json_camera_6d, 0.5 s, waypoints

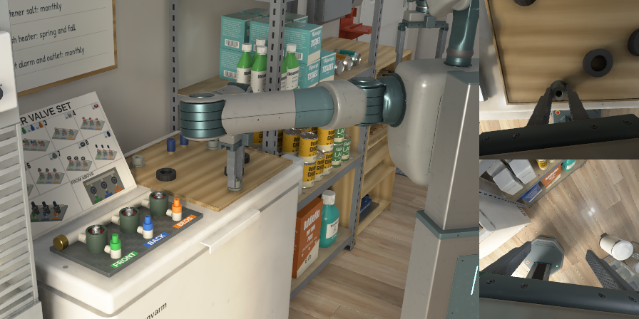R 581 -315 2124, -3 92 39, 97 -6 22, 128. L -14 62 1898, -4 92 39, 45 -34 83, 32. Base. Camera 1691, 4 -92 -40
{"right": {"position": [0.581, -0.315, 2.124], "rotation": [-0.226, -0.391, 0.892, 0.974, -0.058, 0.221], "gripper": 0.128}, "left": {"position": [-0.014, 0.062, 1.898], "rotation": [-0.891, -0.208, 0.404, 0.453, -0.336, 0.826], "gripper": 0.032}, "base": [0.000, 0.000, 0.000]}

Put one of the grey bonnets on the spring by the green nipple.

{"right": {"position": [0.581, -0.315, 2.124], "rotation": [-0.226, -0.391, 0.892, 0.974, -0.057, 0.221], "gripper": 0.128}, "left": {"position": [-0.016, 0.023, 1.876], "rotation": [-0.891, -0.210, 0.404, 0.453, -0.336, 0.826], "gripper": 0.028}, "base": [0.000, 0.000, 0.000]}
